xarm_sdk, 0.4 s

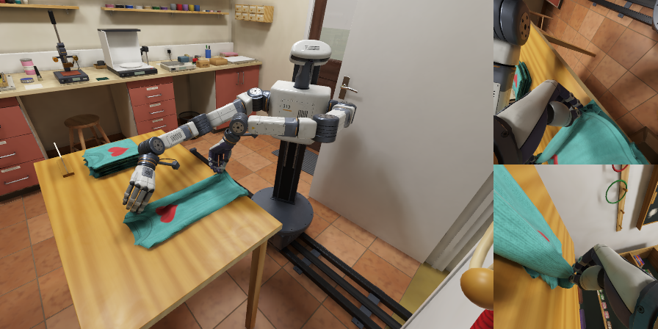R 839 -389 59, 61 -17 -77, 61 72 33, 0, tips 15 41 125, 21 55 127, 3 49 126, -12 47 121, -27 49 110. L 520 -232 48, 49 7 -87, 47 82 33, 0, tips 15 -44 123, 23 -55 127, 5 -43 124, -12 -47 122, -28 -49 110. Base. Camera 1275 103 625, -80 -24 -55, -31 95 5
right.set_servo_cartesian([838.9, -389.1, 58.7, 156.7, 33.0, 126.3])
right.set_gripper_position(0)
right.move_thumb(15.0, 40.9, 125.1)
right.move_index(21.0, 54.9, 126.6)
right.move_middle(3.1, 48.7, 126.4)
right.move_ring(-12.2, 47.2, 121.2)
right.move_little(-27.1, 48.9, 109.5)
left.set_servo_cartesian([520.1, -231.9, 47.7, 159.1, 21.6, 142.0])
left.set_gripper_position(0)
left.move_thumb(14.6, -44.0, 123.4)
left.move_index(22.7, -54.5, 126.8)
left.move_middle(4.5, -43.1, 123.6)
left.move_ring(-12.3, -46.8, 121.9)
left.move_little(-27.9, -48.9, 109.6)
base.move(0.0, 0.0, 0.0)

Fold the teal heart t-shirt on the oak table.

right.set_servo_cartesian([832.8, -407.0, 40.4, 153.5, 32.1, 124.6])
right.move_thumb(21.4, 84.3, 99.7)
right.move_index(19.0, 28.1, 113.3)
right.move_middle(5.6, 34.8, 118.1)
right.move_ring(-12.2, 48.0, 121.1)
right.move_little(-27.1, 48.8, 109.5)
left.set_servo_cartesian([514.3, -245.3, 34.3, 157.5, 21.7, 141.4])
left.set_gripper_position(4)
left.move_thumb(21.0, -81.8, 100.5)
left.move_index(18.2, -26.8, 113.2)
left.move_middle(5.2, -35.3, 118.6)
left.move_ring(-12.3, -46.7, 121.9)
left.move_little(-27.7, -49.8, 109.6)
base.move(0.1, 0.2, 0.0)
